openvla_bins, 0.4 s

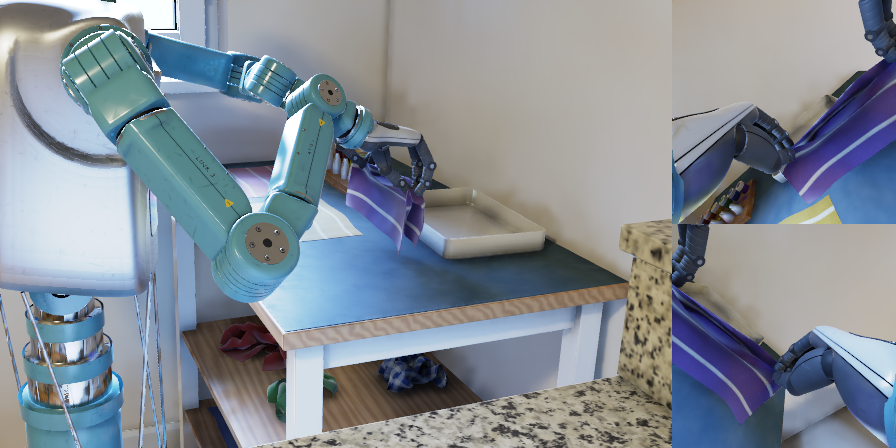R 118 -56 1350, 31 86 41, 88 -42 21, 0, tips 17 44 122, 21 57 125, 4 56 124. L 50 -113 1522, 32 86 41, -88 42 -21, 0, tips 15 -43 122, 21 -58 124, 5 -58 124. Base. Camera 508, 2 -95 -31

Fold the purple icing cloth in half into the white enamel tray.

100 145 104 123 122 138 0 128 128 128 128 128 128 128 128 128 98 146 102 123 121 139 0 128 128 128 128 128 128 128 128 128 128 128 128
